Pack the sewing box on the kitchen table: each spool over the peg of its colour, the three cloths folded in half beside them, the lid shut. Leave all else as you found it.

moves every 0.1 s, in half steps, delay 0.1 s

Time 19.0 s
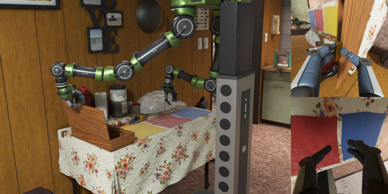C513 R545633788522595522566469568039t500471645i512527647m488527647e612592735 L405598656551570550451572451005t500511645i512489647m488489646e472552640

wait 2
L503500499
hold
Lt500491497i500514493m500512495
L504500500
hold
L504500500
hold
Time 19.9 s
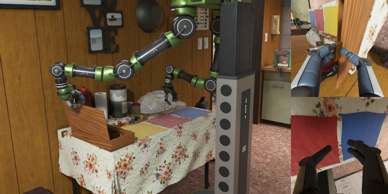C513 R545633788522595522566469568039t500471645i512527647m488527647e612592735 L405598655551569551451572451005t500510645i512489647m488488647e472551640

hold
L503494499500500500500
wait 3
L504498501t500495498i500509496m500508497
Lt500499500i500502500m500501500
Lt500501500i500499500m500499500
Lt500503500i500497500m500497500
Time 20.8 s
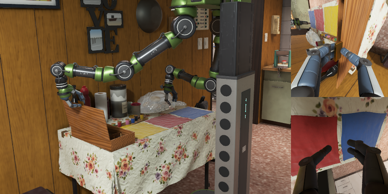C513 R545633788522595522566469568039t500471645i512527647m488527647e612592735 L405598655551569551451572451006t500511645i512488648m488488647e472552640

Lt500504500i500497499m500497499
Lt500507500i500494499m500494499
Lt500516500i500487499m500486500
L503498499t500517500i500485500m500485500
Lt500512500i500488500
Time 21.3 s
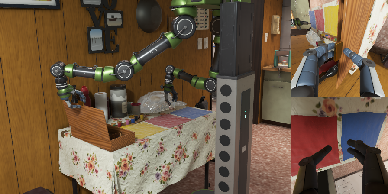C513 R545633788522595522566469568039t500471645i512527647m488527647e612592735 L405598656551569551451572451026t500522646i512479647m488478647e472551640

hold
Lm500498500
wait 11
L506496502
hold
hold
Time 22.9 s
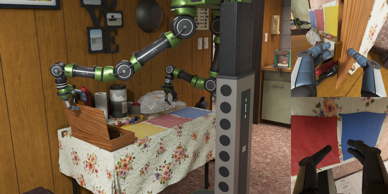C513 R545633788522595522566469568039t500471645i512527647m488527647e612592735 L405598656551569551451572451044t500531645i512470647m488470647e472551640

L506496502
hold
hold
hold
L503490499
L501478496
